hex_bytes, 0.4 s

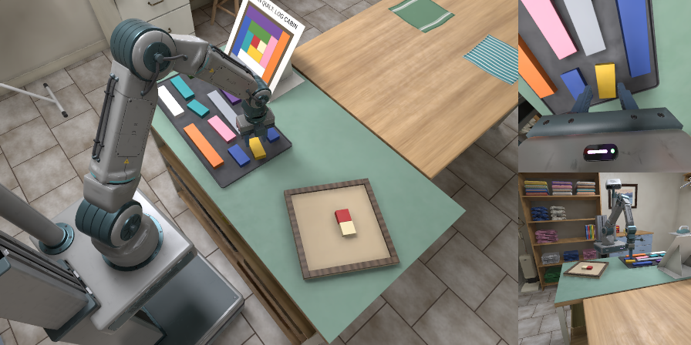R -6 910 667, 0 100 0, 93 0 36, 48. Base. Camera 973, 1 86 51, 100 -1 0

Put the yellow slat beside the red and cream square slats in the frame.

7FF8259257DA80E7E4914800800800
